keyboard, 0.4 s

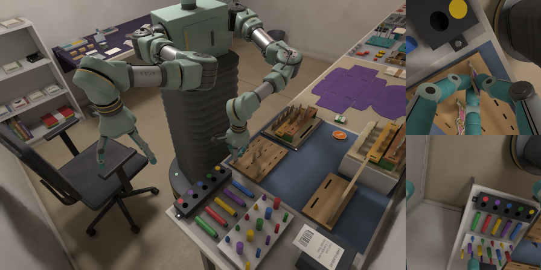R -250 474 455, 0 100 0, 85 0 53, 142, tips 0 -82 147, 71 41 147, -71 41 147. L 73 716 633, -4 100 4, -71 -5 70, 5, tips 0 11 147, 8 -6 147, -8 -5 148. Base. Camera 781, -6 68 73, 100 9 0

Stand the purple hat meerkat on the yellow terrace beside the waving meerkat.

L> thumb 0 -19 -9 index -21 12 -14 middle 14 9 -12
